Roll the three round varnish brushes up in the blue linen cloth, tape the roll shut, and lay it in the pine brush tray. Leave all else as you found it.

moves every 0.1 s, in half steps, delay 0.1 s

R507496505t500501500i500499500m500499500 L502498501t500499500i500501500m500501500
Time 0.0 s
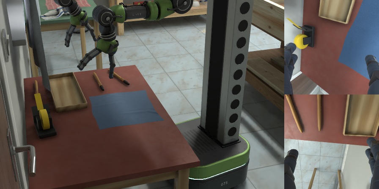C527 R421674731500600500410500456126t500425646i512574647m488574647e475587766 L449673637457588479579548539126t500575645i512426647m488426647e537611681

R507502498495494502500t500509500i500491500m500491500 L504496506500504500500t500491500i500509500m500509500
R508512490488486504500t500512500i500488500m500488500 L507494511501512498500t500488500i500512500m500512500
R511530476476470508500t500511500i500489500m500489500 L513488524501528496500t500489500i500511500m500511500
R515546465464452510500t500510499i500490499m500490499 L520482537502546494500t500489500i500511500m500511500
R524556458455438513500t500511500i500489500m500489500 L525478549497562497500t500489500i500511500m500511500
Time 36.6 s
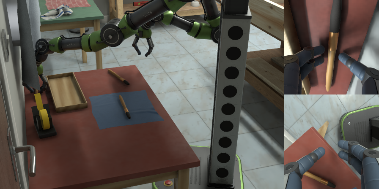C527 R499700754500600500595500469024t500479645i512520647m488520647e597672752 L370718685497599511403500477026t500522645i512479646m488479647e468639661

Lt500496501i500504501m500505500
Lt500496500m500505500
Lt500494500i500505500m500505500
Lt500494500i500506500m500505500
Lt500495500m500505500
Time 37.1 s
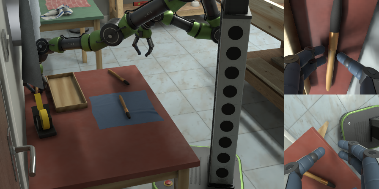C527 R499700754500600500595500469024t500479645i512520647m488520647e597672752 L370718685498599511403500477017t500517646i512480647m488485647e468639661

Lt500494500m500505500
Lt500499500i500505500m500501500
Li500505500
Li500505500
Li500505500
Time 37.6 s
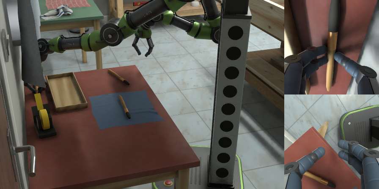C527 R499700754500600500595500469024t500479645i512520647m488520647e597672752 L369718685498599511403500477011t500514646i512484647m488487647e468639661

Li500505500
Lt500495498i500502499m500503499
Lt500490496i500506498m500507497
Lt500486494i500509496m500511496
Li500511496
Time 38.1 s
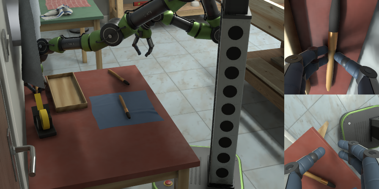C527 R499700754500600500595500469024t500479645i512520647m488520647e597672752 L369718685498599511403500477009t500512645i512485646m488487647e468639661

Lm500511496
Li500510497
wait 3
L504498499
L504490499499500502500
L506472500499500504500
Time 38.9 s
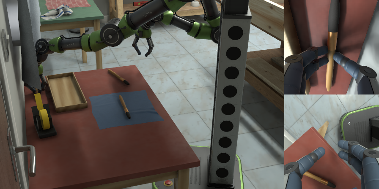C527 R498700754500600500595500469024t500479645i512520647m488520647e597672752 L370718685497599511403500477008t500512645i512486646m488488647e469640661

L511454500498500506500
L525438503499500508500
L545434506499500508500
L575448510499500508500
L601466514498500506500
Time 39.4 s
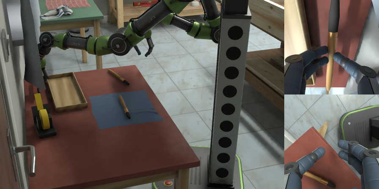C527 R498700754500600500595500469024t500479645i512520647m488520647e597672752 L375707686492599510403495477008t500512645i512486646m488488647e480653660

L622484510499500504500
L632492506
L635498492
L636500477
L635502458
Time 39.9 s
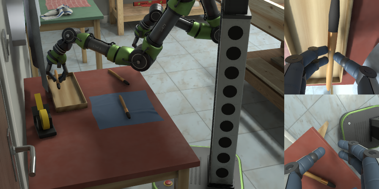C527 R499700754500600500595500469024t500479645i512520647m488520647e597672752 L401705686490599510403492477008t500512645i512486646m488488647e503669656

L633502444499500496500
L632502435500500494500
L631502433501500492500
L630502430501500492500
L630502430503500492500
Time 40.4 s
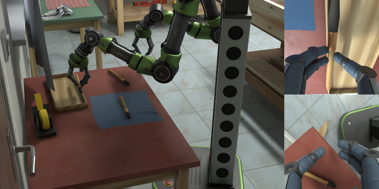C527 R498700754500600500595500469024t500479645i512520647m488520647e597672752 L428705674493599510403495477008t500512645i512486646m488488647e527678646

L630502430501498492500
L630502430
L630502430500500494500
L630502430502500494500
L629500432503500492500
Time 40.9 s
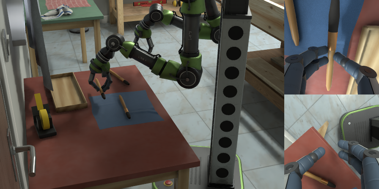C527 R498700754500600500595500469024t500479645i512520647m488520647e597672752 L454706659497599511403499476008t500512645i512486646m488488647e553679639

L629500432
L627502432501500492500
L622508434
L603526446500500494500
L579546459
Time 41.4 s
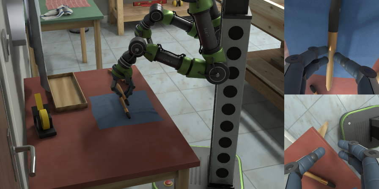C527 R499700754500600500595500469024t500479645i512520647m488520647e597672752 L480707646501599512403504476008t500512645i512486646m488488647e580672639

L549556475
L524556487
L508544495
L503530499
hold
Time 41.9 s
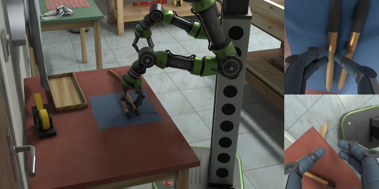C527 R499700754500600500595500469024t500479645i512520647m488520647e597672752 L486717643502599512403505476008t500512645i512486646m488488647e588668642

Lt500491496i500507497m500508497
L500502500t500497499i500502499m500503499
Lt500501500i500499500m500499500
Lt500502500i500498500m500498500
Lt500503500i500497500m500497500
Lt500504500i500496500m500496500
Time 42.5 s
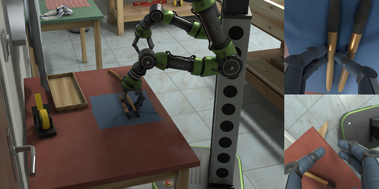C527 R499700754500600500595500469024t500479645i512520647m488520647e597672752 L486718643502599512403505476011t500513645i512484646m488486647e588668642

Lt500508500i500495500m500494500
Lt500509501m500496500
Lt500509501i500499500
L500502500t500507501
hold
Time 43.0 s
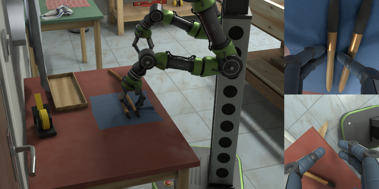C527 R499700754500600500595500469024t500479645i512520647m488520647e597672752 L486718643502599512403505476023t500520645i512479646m488481647e588668642

Lt500503500m500501499
Lt500497500i500502500m500504499
Lt500493498i500505498m500506498
L500500500t500489497i500507498m500508498
L500488500
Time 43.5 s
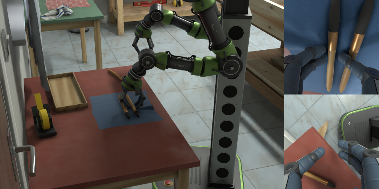C527 R499700754500600500595500469024t500479645i512520647m488520647e597672752 L486718643502599512403505476017t500518644i512483645m488485645e588668642

L499468502500498500500t500496499m500503499
L496442516t500502501i500499500m500499500
L493424538498496499500t500508503i500494502m500493502
L487428572498492499500t500511503i500491502m500489502
L480442601498488499500t500509502
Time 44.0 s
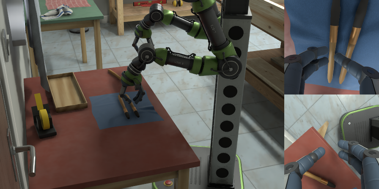C527 R499700754500600500595500469024t500479645i512520647m488520647e597672752 L485709646502599512403505474015t500517644i512483645m488485645e584670636

L474460623498486499500t500506501m500494501
L471472632497486501500
L471476638496486501500
L473478639496486499500
L475478640496484499500
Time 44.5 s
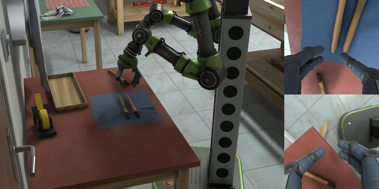C527 R499700754500600500595500469024t500479645i512520647m488520647e597672752 L480702671500600509406503465029t500524645i512478646m488478647e560677629

L475478640498484499500
L473478639498484499500
L473478637498486499500
L473478631497488501500
L477478621497488501500
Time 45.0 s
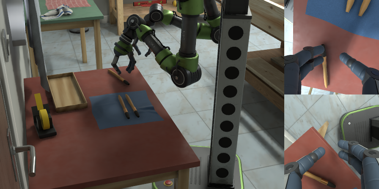C527 R498700754500600500595500469024t500479645i512520647m488520647e597672752 L474697699500600506411503455029t500524645i512478646m488478647e538679647

L482484589
L490490556499494497500
L497494526501496498500
hold
hold
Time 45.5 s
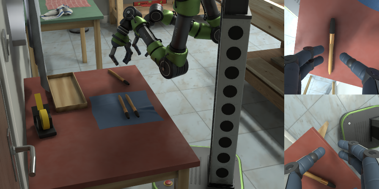C527 R498700754500600500595500469024t500479645i512520647m488520647e597672752 L471695715500600505413502450029t500524645i512478646m488478647e531677658

hold
L498512506500500500500
L491528514499498497500
L483554528498496495500
L476574538496494494500
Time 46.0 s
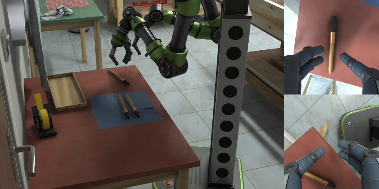C527 R499700754500600500595500469024t500479645i512520647m488520647e597672752 L470698716501600505414503449029t500524645i512478646m488478647e530677659

L477586540496494494500
L481586534
L490576522499498497500
L495560509
L499540502
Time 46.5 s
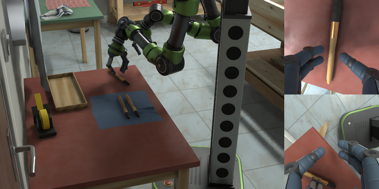C527 R498700754500600500595500469024t500479645i512520647m488520647e597672752 L466714723504600502415505447029t500524645i512478646m488478647e527676663

L501526498
hold
hold
hold
Lt500497500i500504500m500505500
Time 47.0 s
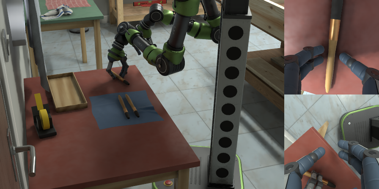C527 R499700754500600500595500469024t500479645i512520647m488520647e597672752 L466718723504600502416504447029t500524645i512478646m488478647e528676662

Lt500496500
Li500505500m500505500
Lt500496500i500505500m500505500
Lt500496500i500505500m500505500
Li500505500m500505500
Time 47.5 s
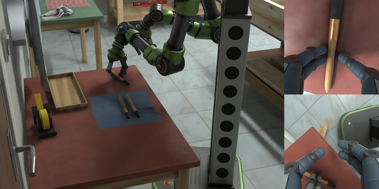C527 R498700754500600500595500469024t500479645i512520647m488520647e597672752 L465718723504600502416504447019t500520645i512484646m488484647e528676662

Lt500496501i500505500m500506500
Li500505500m500506500
Lt500496500i500505500m500506500
Lt500494500i500505500m500506500
Lt500499499i500505500m500501499
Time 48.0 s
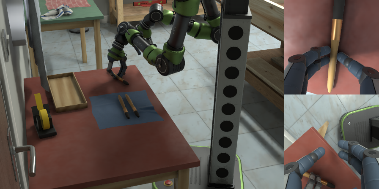C527 R499700754500600500595500469024t500479645i512520647m488520647e597672752 L465718723503600502416504447011t500518646i512490647m488491648e528676662

Lt500498500i500501500m500503499
Lt500493497i500504498m500506497
Lt500488496i500507496m500510496
Lt500485494i500509495m500512495
Lt500487495i500509496
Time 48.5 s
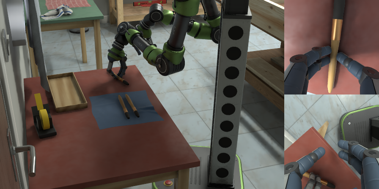C527 R499700754500600500595500469024t500479645i512520647m488520647e597672752 L466718723504600502416504447008t500517645i512492646m488491647e528676662

hold
hold
L503492499
L503476499
L503450499
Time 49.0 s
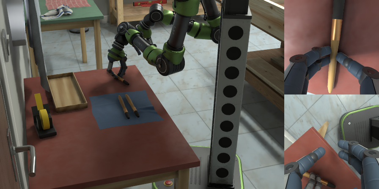C527 R498700754500600500595500469024t500479645i512520647m488520647e597672752 L466717723504600502416505447008t500517645i512491646m488491647e528676662

L500428500
L503430499
L503444499
L503466499
hold
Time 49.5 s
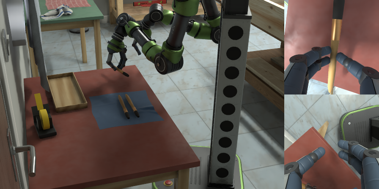C527 R498700754500600500595500469024t500479645i512520647m488520647e597672752 L466706723504600503416505447008t500517645i512491646m488491647e526675665

hold
hold
hold
B500502504
B500506516
B500512532
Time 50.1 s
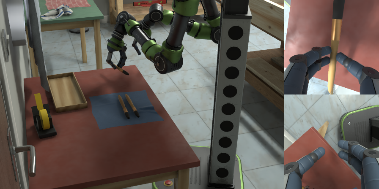C527 R498700753500600500595500470024t500479645i512520647m488520647e596672751 L465705722504600502416505446008t500517645i512491646m488491647e526675663

B500518547
B500523559
B499527567
B499528570
L503498499 B499526568
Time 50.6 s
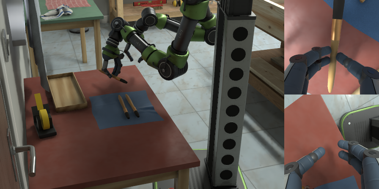C527 R486700726500600500599500490024t500479645i512520647m488520647e582672743 L461705689504600503428505430008t500517645i512491646m488491647e533675642

B500523561
B500519550
B500513536
B499507519
hold
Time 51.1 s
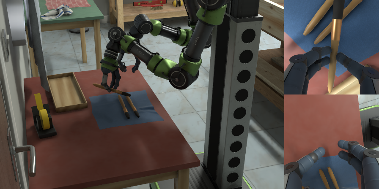C527 R481700699500600500600500509024t500479645i512520647m488520647e572672735 L462705658503600504443505418008t500517645i512491646m488491647e541675627

hold
hold
hold
hold
hold
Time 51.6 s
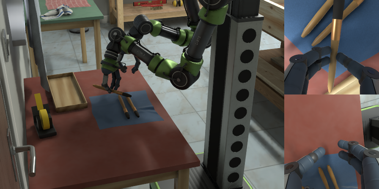C527 R481700699500600500600500509024t500479645i512520647m488520647e572672735 L462705658503600504443505418008t500517645i512491646m488491647e541675628

hold
Li500510496m500512495
hold
hold
L510498495500506500500
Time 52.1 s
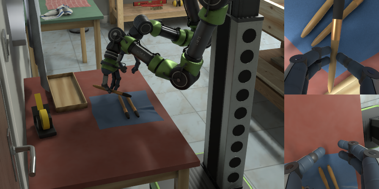C527 R481700699500600500600500509024t500479645i512520647m488520647e572672735 L462705658503600504443505418008t500517645i512492646m488492647e541675628

L522498493500514500500
L541500487500526500500
L557500483500536500500
L570504479500544500500
L574504478500548500500t500489496i500510495
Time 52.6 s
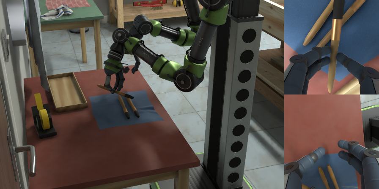C527 R481700699500600500600500509024t500479645i512520647m488520647e572672735 L469705656504600503431505428008t500517645i512492646m488492647e549678623

L575504476502550501500
L575502476502550501500
L575504476500550500500
L574508478500548500500
L567526480500544500500
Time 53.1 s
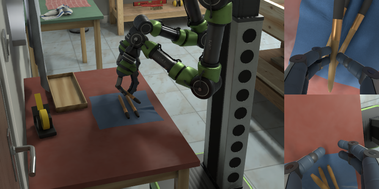C527 R481700699500600500600500509024t500479645i512520647m488520647e572672735 L484706651504600502410505456008t500517645i512492646m488492647e566680612

L557544483500536500500
L538554488500524500500
L521554495
L507542498
L503530499
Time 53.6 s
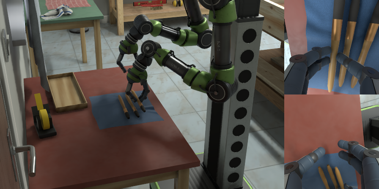C527 R481700699500600500600500509024t500479645i512520647m488520647e572672735 L493715649505600501403505475008t500517645i512492646m488492647e576679605

hold
Lt500491497i500507497m500509496
Lt500497499i500503499m500503499
Lt500501500i500499500m500499500
Lt500502500i500498500m500498500
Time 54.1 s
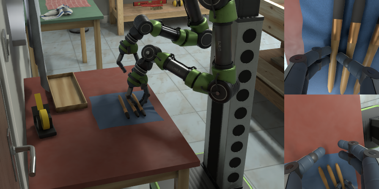C527 R481700699500600500600500509024t500479645i512520647m488520647e572672735 L493718649505600501403505475009t500517645i512491646m488491647e577679604

Lt500503500i500497500m500497500
L502500501t500504500i500496500m500496500
Lt500505500i500492500m500491500
Lt500502500i500492500
Lt500499500
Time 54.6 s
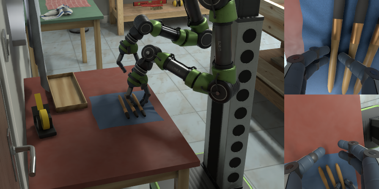C527 R481700699500600500600500509024t500479645i512520647m488520647e572672735 L493718649505600501403505475021t500523645i512485646m488485647e577679604

hold
hold
hold
R503500499
R508502490500498500500
